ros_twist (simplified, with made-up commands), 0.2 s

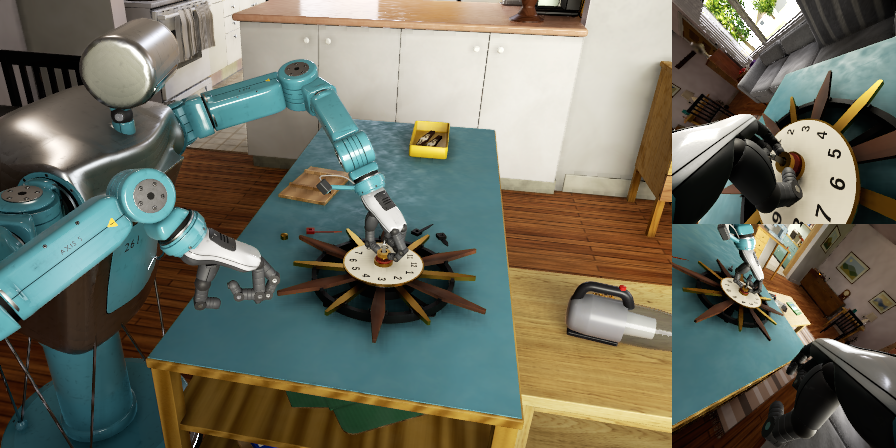R 500 -263 163, 0 0 -100, 91 42 0, 28, tips 16 17 107, 17 77 107, 6 44 74. L 670 100 57, 0 1 -100, -84 54 0, 11, tips 17 -29 106, 18 -64 107, 6 -45 62. Base. Camera 772 -893 655, -18 87 -47, 98 21 1

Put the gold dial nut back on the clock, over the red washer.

right_twist: {linear: {x: 0.000, y: 0.000, z: 0.000}, angular: {x: 0.00, y: 0.00, z: 0.00}}
right_gripper: {position: 0.029}
right_thumb: {thumb_x: 0.000, thumb_y: 0.000, thumb_z: 0.000}
right_index: {index_x: 0.000, index_y: 0.000, index_z: 0.000}
right_middle: {middle_x: 0.000, middle_y: 0.000, middle_z: 0.000}
left_twist: {linear: {x: 0.002, y: -0.004, z: 0.002}, angular: {x: 0.02, y: 0.00, z: -1.36}}
left_gripper: {position: 0.000}
left_thumb: {thumb_x: 0.000, thumb_y: 0.000, thumb_z: 0.000}
left_index: {index_x: 0.000, index_y: 0.000, index_z: 0.000}
left_middle: {middle_x: 0.000, middle_y: 0.000, middle_z: 0.000}
cmd_vel: {linear: {x: 0.000, y: 0.000}, angular: {z: 0.00}}
